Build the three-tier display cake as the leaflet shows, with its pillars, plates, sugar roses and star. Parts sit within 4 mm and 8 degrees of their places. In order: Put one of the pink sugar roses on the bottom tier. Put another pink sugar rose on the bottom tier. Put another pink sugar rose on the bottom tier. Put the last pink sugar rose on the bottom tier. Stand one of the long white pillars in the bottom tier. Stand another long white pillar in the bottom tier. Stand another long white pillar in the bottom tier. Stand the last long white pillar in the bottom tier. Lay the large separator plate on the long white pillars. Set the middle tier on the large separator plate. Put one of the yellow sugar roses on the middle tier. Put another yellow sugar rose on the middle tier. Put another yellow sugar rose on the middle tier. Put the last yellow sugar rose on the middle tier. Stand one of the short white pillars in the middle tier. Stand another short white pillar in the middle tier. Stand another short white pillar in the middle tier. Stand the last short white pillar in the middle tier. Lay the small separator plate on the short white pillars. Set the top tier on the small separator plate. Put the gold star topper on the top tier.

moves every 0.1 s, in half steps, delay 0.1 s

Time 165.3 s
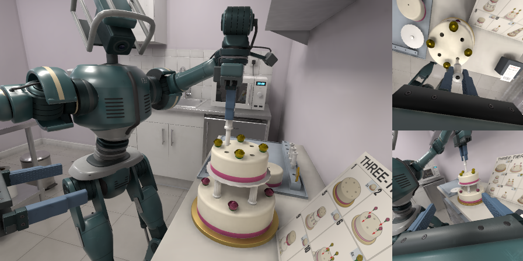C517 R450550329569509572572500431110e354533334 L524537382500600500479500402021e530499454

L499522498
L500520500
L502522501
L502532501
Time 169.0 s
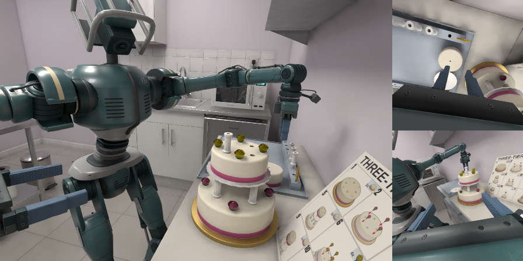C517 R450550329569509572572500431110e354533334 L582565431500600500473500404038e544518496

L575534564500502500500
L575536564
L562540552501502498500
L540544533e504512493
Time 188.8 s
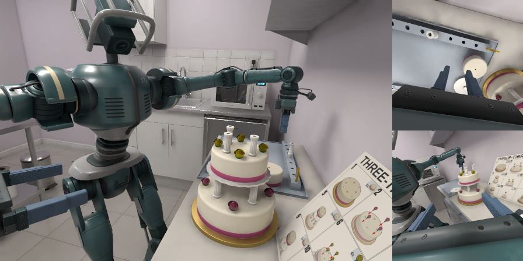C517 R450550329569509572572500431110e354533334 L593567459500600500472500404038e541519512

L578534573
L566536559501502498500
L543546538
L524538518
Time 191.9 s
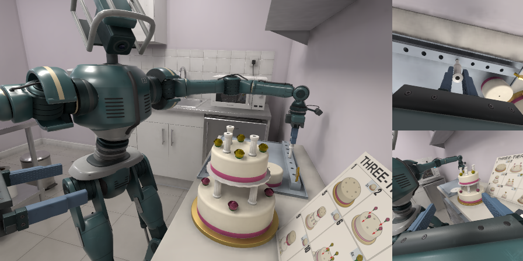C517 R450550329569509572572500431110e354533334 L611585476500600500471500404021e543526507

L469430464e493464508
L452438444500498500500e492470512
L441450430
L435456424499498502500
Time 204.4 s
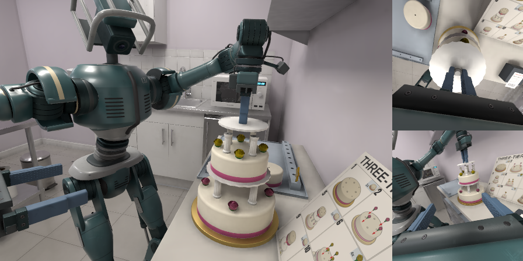C517 R450550329569509572572500431110e354533334 L534540389499600500478500402017e534499463

L501514498
L500516500
L500516500
L499510502
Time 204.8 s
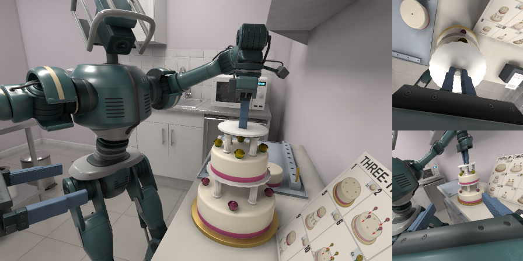C517 R450550329569509572572500431110e354533334 L534544388500600500479500402017e534500462

hold
hold
hold
L500502500500500500517
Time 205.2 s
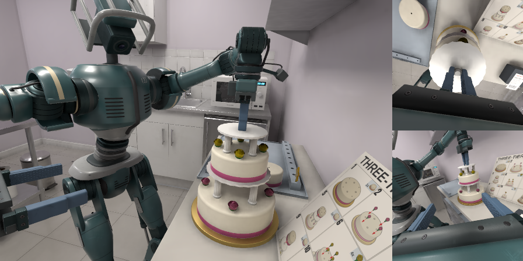C517 R450550329569509572572500431110e354533334 L534545388500600500479500402017e535501462

hold
hold
hold
L500488500
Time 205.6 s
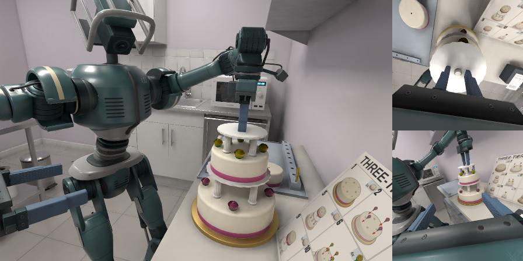C517 R450550329569509572572500431110e354533334 L534545388500600500479500402034e535501462

L500468500
L509450513500500500510
L527448537500502500500
L546460562500502500524
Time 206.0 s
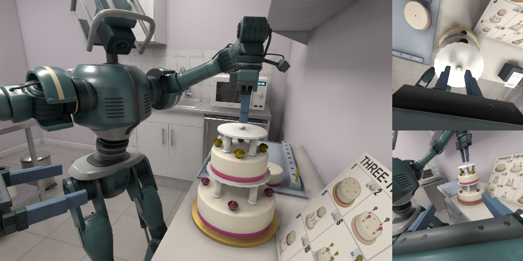C517 R450550329569509572572500431110e354533334 L535538390500600500478500402039e534499463

L560480580500504500500e518496572
L564498588500504500521e520506581
L563512590500504500500e520516581
L561532583500504500515e519526577
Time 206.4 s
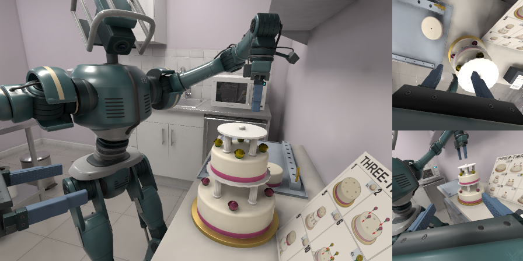C517 R450550329569509572572500431110e354533334 L546534404500600500476500403067e537498477

L556556573500504500500
L547576560502502501507
L539590551502502501500
L533596543501502498507
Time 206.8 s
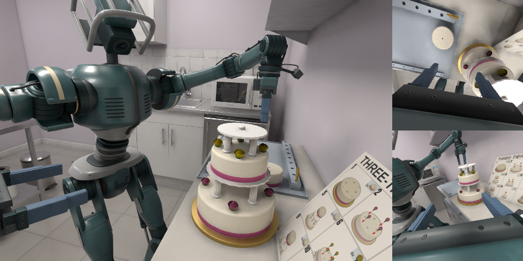C517 R450550329569509572572500431110e354533334 L559547421499600500474500404089e541505492

L530598540e506540543
L530600540500502500506e503538538
L530598540e502540534
L532598541500502500507e501540532
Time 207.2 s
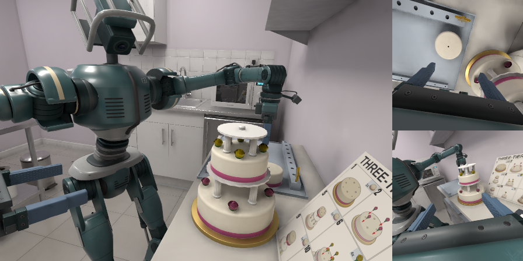C517 R450550329569509572572500431110e354533334 L565568430500600500472500404102e543514501

L532598541e500538529
L526590533e501536519
L515576519e502530509
L508552509e502518501
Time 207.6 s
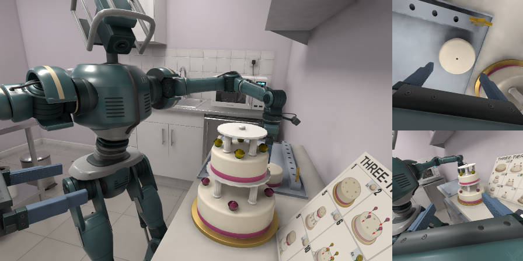C517 R450550329569509572572500431110e354533334 L571588438500600500471500404109e543523507

L503522503
hold
hold
hold
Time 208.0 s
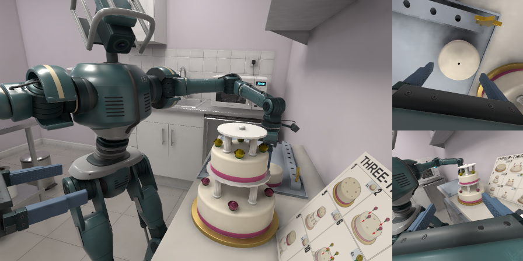C517 R450550329569509572572500431110e354532334 L571593439500600500471500404109e543525507

hold
L507508498
L514518494
L516522494
L512520495
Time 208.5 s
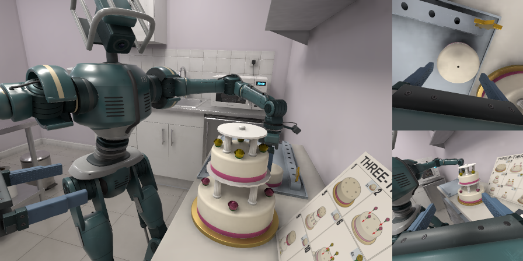C517 R450550329569509572572500431110e354532334 L573595438500600500471500404109e543526506

L507520498
L502520499
L500526500
L500530500
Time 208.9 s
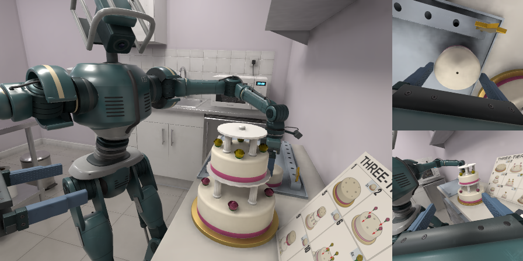C517 R450550329569509572572500431110e354532334 L574599437500600500471500404109e544527504

L500532500
L500532500
L500522500
hold
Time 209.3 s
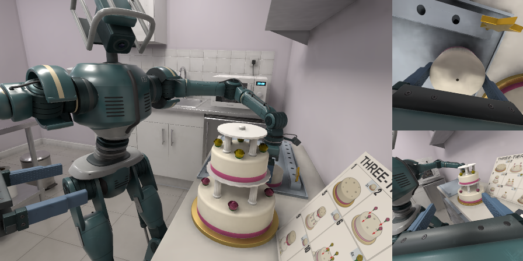C517 R450550329569509572572500431110e354532334 L574606437500600500471500404109e544530503

hold
L500500500500500500488
hold
hold
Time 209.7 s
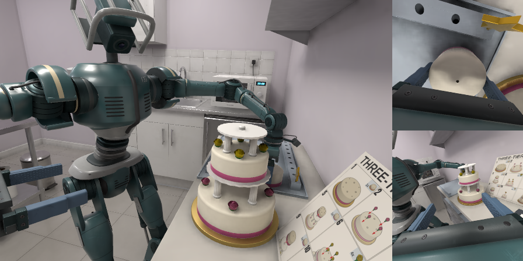C517 R450550329569509572572500431110e354532334 L574606437500600500471500404108e544531503

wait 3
L500484500
L500470500
Re500502500 L500456500e498478506
L498450499
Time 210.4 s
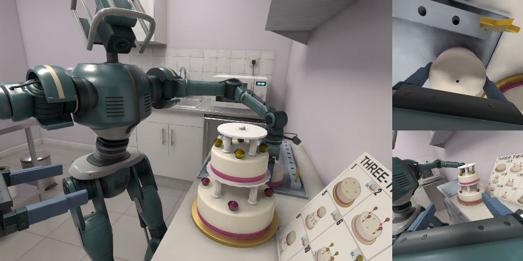C517 R450550329569509572572500431110e354532334 L574603437500600500471500404107e544530504

L493438494
L489426488
L482412478
L474402469e498460485
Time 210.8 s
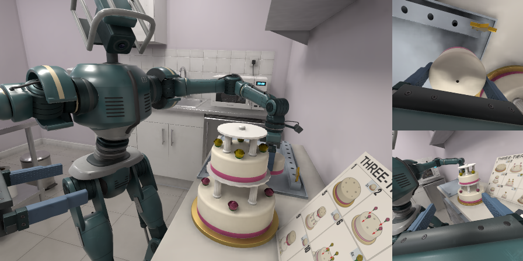C517 R450550329569509572572500431110e354533334 L573591436500600500471500404107e544525505

L470398466500498500500e498456479
L470398466e497458474
L471398464e496458470
L469400464e496456465
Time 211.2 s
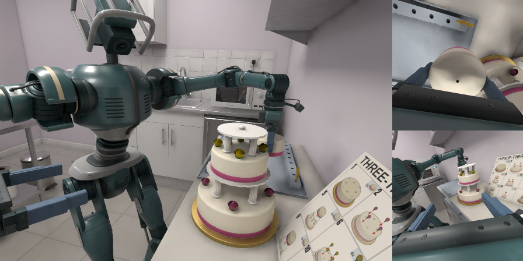C517 R450550329569509572572500431110e354533334 L568570429500600500472500404107e543516501

L469400464500498500500
L469400464
L469398464500498500500
L469402464
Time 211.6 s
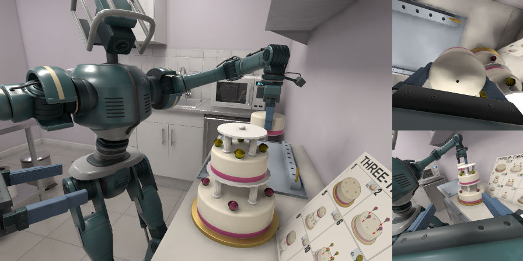C517 R450550329569509572572500431110e354533334 L561548422500600500473500404107e542507493

L461410455500498500500e479450446
L453422442e470442439
L442450428500498500500e469448436
L436478420500496500500e472466431
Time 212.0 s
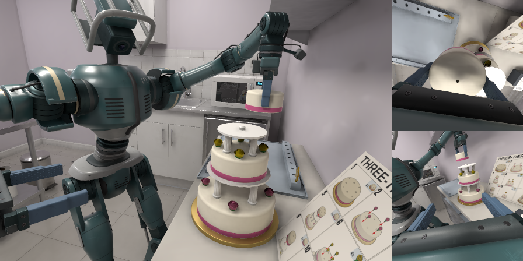C517 R450550329569509572572500431110e354533334 L553529412500600500475500403107e537497482

L435504418500496500500e477486431
L435516418500496500500e477496429
L445518432e481502444
L459512450498498499500e485500458
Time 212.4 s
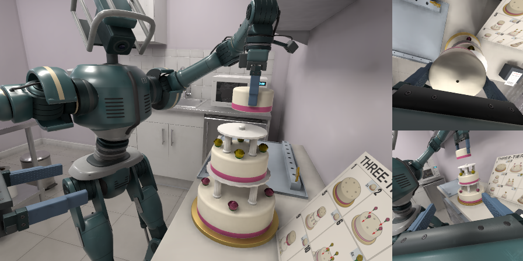C517 R450550329569509572572500431110e354533334 L539528395500600501477501403107e532492467

L478506475e492500479
L494502492e496500493
hold
hold
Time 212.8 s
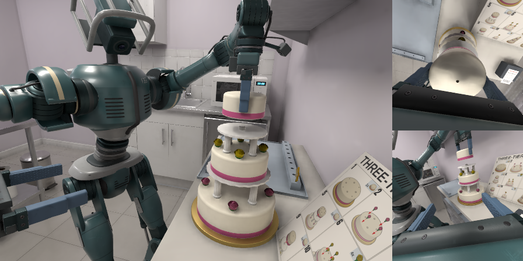C517 R450550329569509572572500431110e354533334 L534530388500600500478500402107e529492461

L500516500
L500534500
L502538501
L502526501
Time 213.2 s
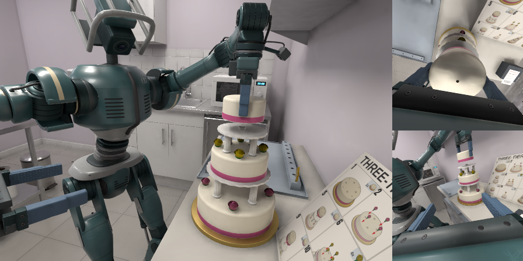C517 R450550329569509572572500431110e354533334 L534534388500600500478500402107e531494462

L500518500
L500514500
L500514500
L500512500
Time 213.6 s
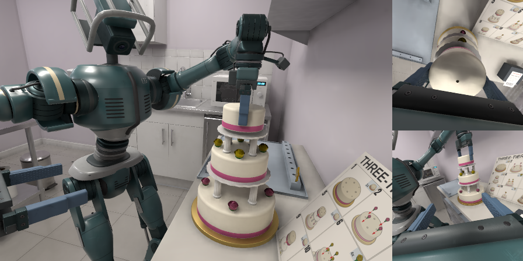C517 R450550329569509572572500431110e354533334 L534538388500600500478500402107e532496462

L500506500
L500502500
hold
hold
hold
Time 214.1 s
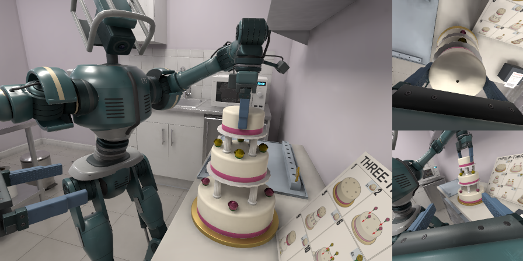C517 R450550329569509572572500431110e354533334 L534540388500600500478500402107e532497462

L500500500500500500510
hold
L500490500
L500472500
L500452500e485476495
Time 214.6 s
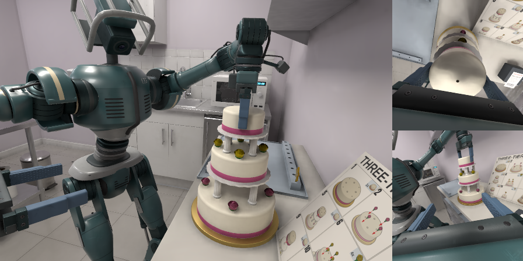C517 R450550329569509572572500431110e354533334 L534539388500600500478500402110e532496462

L498438499e481470492
L505440506500504500497e485476495
L519452512496510499500e494484507
L532468518495518496493
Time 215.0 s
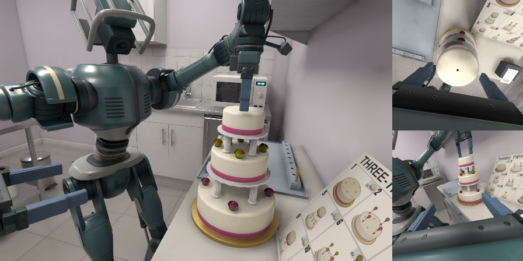C517 R450550329569509572572500431110e354533334 L534528388500600500477500403107e529491461

L538482520491528495500
L540496520490532493494
L543502523490534493500
L545504524490534493494
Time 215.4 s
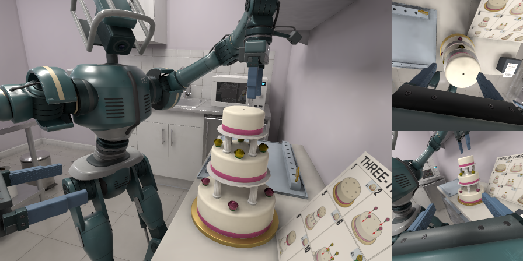C517 R450550329569509572572500431110e354533334 L542524392503600493460495408094e531491467

L547504524490534493500
L545506524489534495493
L543508523489534495500
L541510523490534493494e513516539
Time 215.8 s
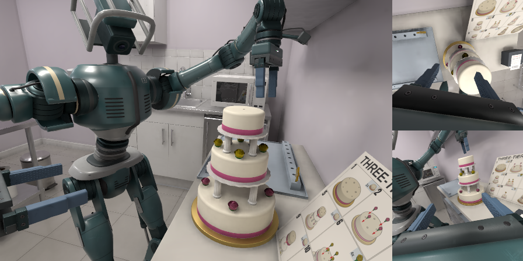C517 R450550329569509572572500431110e354533334 L551524397505599484438491422081e536495475

L540514520490534493500e511516539
L541522523490534493493
L548534527490534493500
L552548528490534493494
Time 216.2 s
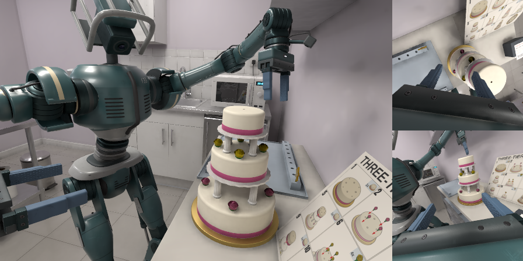C517 R450550329569509572572500431110e354533334 L560528402504597476420489441068e539500484

L550560527489534495500
L546568526489534495493
L545572526490534493500
L545574524490534493494
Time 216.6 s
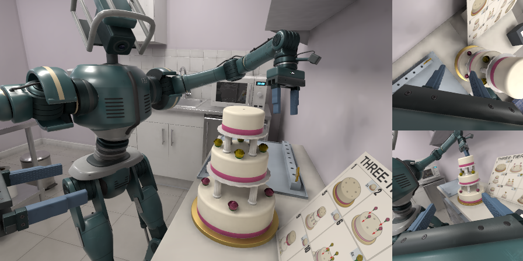C517 R450550329569509572572500431110e354533334 L570538407502595468409489461057e542510492

L545572524490534493500e507542527
L545572526490534493494e503534526
L545574526490534493500
L545574526490534493493
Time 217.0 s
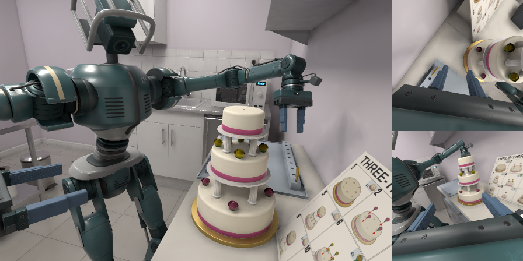C517 R450550329569509572572500431110e354533334 L580555413497592460401492489042e544519499

L545574526487534494500
L543574525490534493494
L543574525490534493500
L534568519492528493500
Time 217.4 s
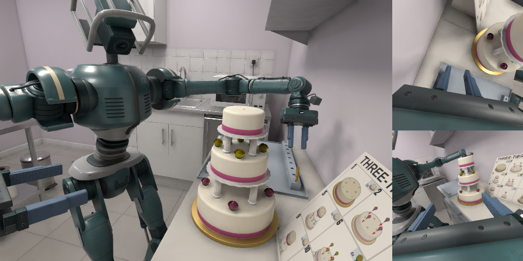C517 R450550329569509572572500431110e354533334 L589571419490588454401496515029e545528499

L521562513495518496500
L511544505497508497500
L504520501
hold
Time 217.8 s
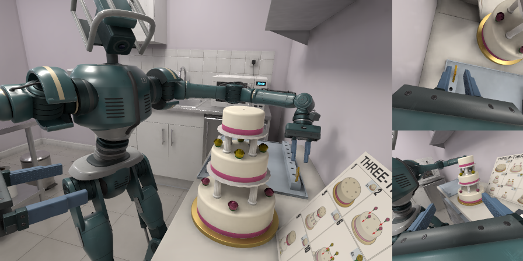C517 R450550329569509572572500431110e354533334 L594584422485587452404500529029e545534496

hold
L500516500500498500500
L502532499500496500500
L502544499e502510494
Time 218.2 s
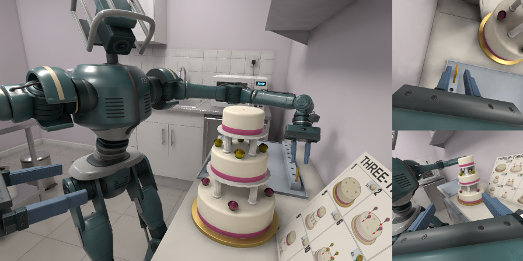C517 R450550329569509572572500431110e354533334 L595586422486587452404501529029e545535497

L502546499
L500546500
L500542500
L500526500
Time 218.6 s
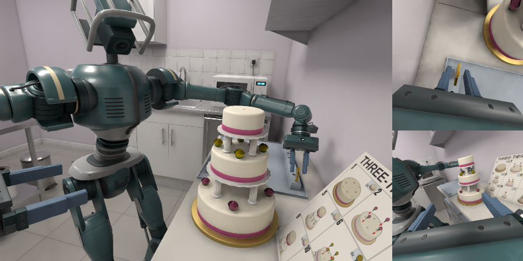C517 R450550329569509572572500431110e354533334 L595595422486587452404500528029e545538496

hold
hold
L500500500500500500471
hold
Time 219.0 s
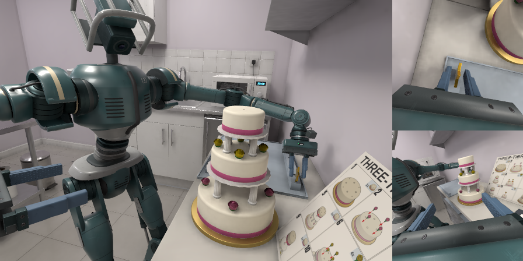C517 R450550329569509572572500431110e354533334 L595599422487587452404500528029e545540495

L500500500
hold
hold
hold
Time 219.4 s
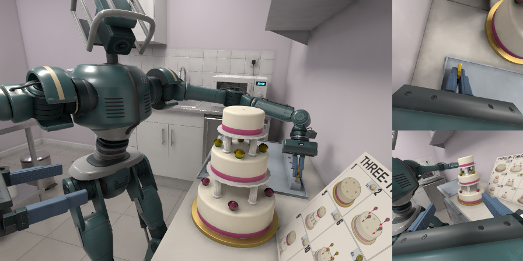C517 R450550329569509572572500431110e354533334 L595599422486586452404500528006e545540495

hold
hold
L500474500
L500446500
L499426502
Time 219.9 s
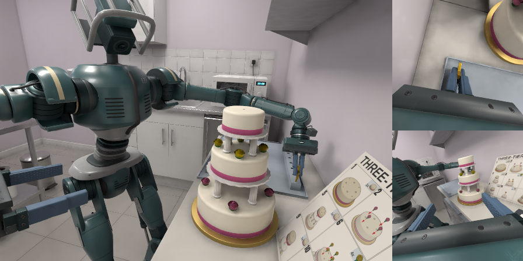C517 R450550329569509572572500431110e354533334 L595595422486586452404500528006e545539496

L498420501
L487416494e502462509
L473414486e499458510
L459412477502498501500
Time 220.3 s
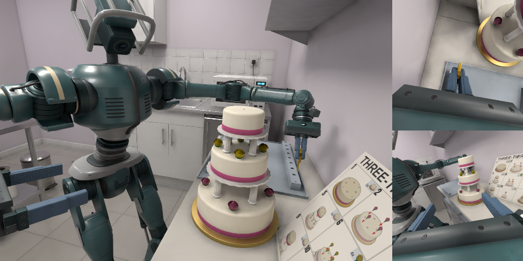C517 R450550329569509572572500431110e354533334 L593578421487586452404501527006e545532498

L448414472
L441412466500498500500
L439414465499498502500
L441414466499498502500
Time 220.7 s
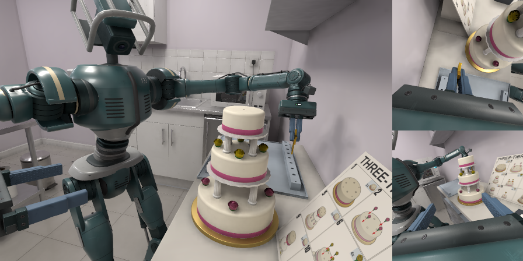C517 R450550329569509572572500431110e354533334 L582559415488587452403501526006e544525500

L441414466e497462489
L441414466500498500500e496458486
L441416468e495460482
L441416468500498500500e495462475
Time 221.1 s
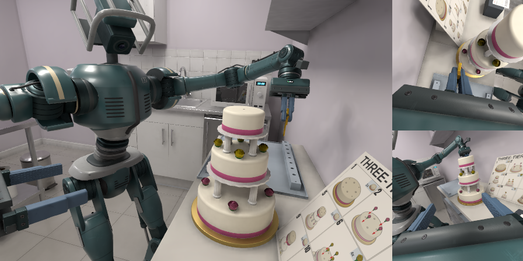C517 R450550329569509572572500431110e354533334 L572543408488587452403500524006e544517498

L441416466500498500500e492456472
L441416466e490456470
L443418468500498500500e489456467
L455434474e487462473
